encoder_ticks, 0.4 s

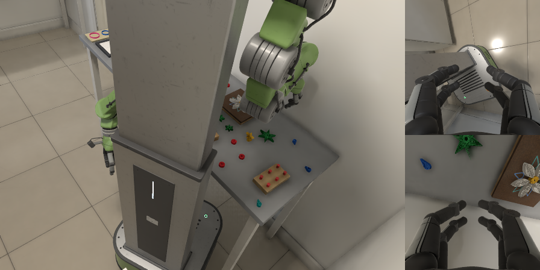R joints 10 -28 37 90 148 105 55, 424 -254 892, 22 -2 -97, 14 99 1, 21, tips 18 -19 147, 18 18 147, -18 19 147, -18 -19 147. L joints 100 -8 -1 47 135 62 -45, -29 273 600, -33 -26 -91, 54 74 -41, 50, tips 18 33 147, 18 -33 147, -18 -33 147, -18 33 147. Torso joints 844. Base. Camera -598 -244 1630, 66 20 -73, 42 -90 13
2163,1734,2469,3077,3730,3244,2670,21,18,-19,147,18,18,147,-18,19,147,-18,-19,147,3191,1955,2036,2580,3588,2754,1537,50,18,33,147,18,-33,147,-18,-33,147,-18,33,147,844,0,0,2048

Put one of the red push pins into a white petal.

2495,1670,2472,3098,3902,3210,2117,21,18,-18,147,18,18,147,-18,19,147,-18,-18,147,3190,1955,2036,2580,3588,2754,1538,50,18,33,147,18,-33,147,-18,-33,147,-18,33,147,844,0,0,2048
